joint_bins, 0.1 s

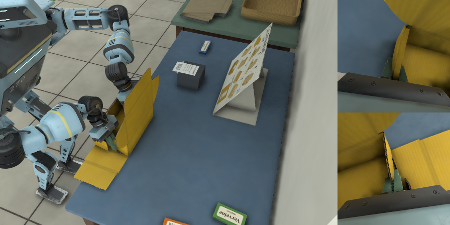R joints 118 27 -96 100 60 -82 87, 583 -112 798, 40 -9 -91, -18 -98 2, 3. L joints 125 28 -104 101 -116 70 -101, 592 108 805, 43 -1 -90, -1 -100 1, 10. Torso joints 325. Base. Camera 1040 -701 1755, -24 64 -73, 94 35 -1

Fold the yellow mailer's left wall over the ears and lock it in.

128 128 128 128 128 128 128 0 128 127 128 127 129 129 128 21 128 128 128 128
